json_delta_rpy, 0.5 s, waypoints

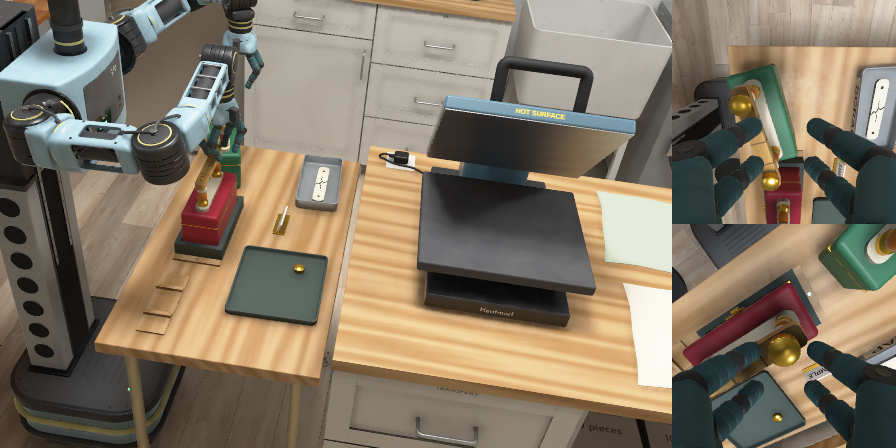R 376 15 208, 0 0 -100, 52 86 0, 36, tips 18 -26 131, 19 26 131, -19 25 131, -19 -26 131. L 361 268 261, 0 0 -100, 100 -1 0, 35, tips 18 26 131, 19 -25 131, -19 -25 131, -19 25 131. Base. Camera 736 -1334 1090, -4 79 -61, 99 12 9

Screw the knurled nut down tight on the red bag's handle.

{"right": {"position": {"x": -0.1, "y": 0.0, "z": 0.0}, "rotation": {"roll": 0.0, "pitch": 0.0, "yaw": -0.1}, "grip": 0.04, "thumb": {"thumb_x": 0.0, "thumb_y": 17.2, "thumb_z": -3.7}, "index": {"index_x": 0.0, "index_y": -23.7, "index_z": -5.8}, "middle": {"middle_x": 0.0, "middle_y": -22.5, "middle_z": -5.9}, "ring": {"ring_x": 0.0, "ring_y": 23.2, "ring_z": -5.9}}, "left": {"position": {"x": -0.1, "y": -0.1, "z": 0.1}, "thumb": {"thumb_x": 0.0, "thumb_y": -0.6, "thumb_z": 0.0}, "index": {"index_x": 0.0, "index_y": 0.0, "index_z": -0.1}, "middle": {"middle_x": 0.0, "middle_y": 0.0, "middle_z": -0.1}, "ring": {"ring_x": 0.0, "ring_y": -0.3, "ring_z": -0.1}}, "base": {"forward": -0.1, "left": 0.0, "turn_left": 0.0}}
